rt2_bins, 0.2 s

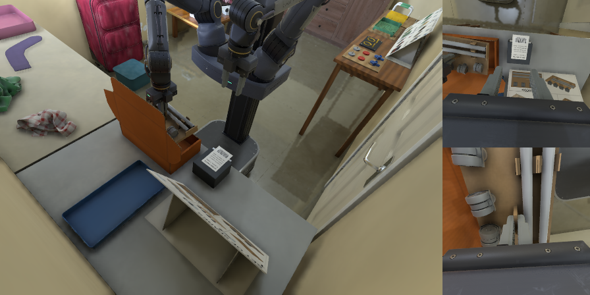R 533 -4 175, -2 0 -100, -100 9 1, 5. L 462 251 403, 0 0 -100, 0 100 0, 46. Base. Camera 1028 587 868, -56 -33 -76, -63 77 13

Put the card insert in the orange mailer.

0 139 131 116 128 128 141 255 128 128 128 128 128 128 148 128 128 128
